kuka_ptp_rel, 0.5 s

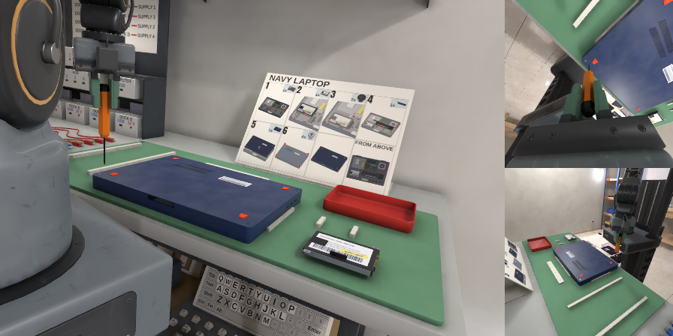R joints -47 12 117 0 50 158, 324 281 178, 1 1 -100, 93 -36 0, 18. Torso joints 540. Base. Camera -5 -317 257, 77 57 -27, 62 -78 12

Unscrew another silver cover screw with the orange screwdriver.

PTP_REL {A1 -1.14, A2 0.45, A3 0.47, A4 -0.22, A5 -0.55, A6 7.59}
GRIP(8.4)
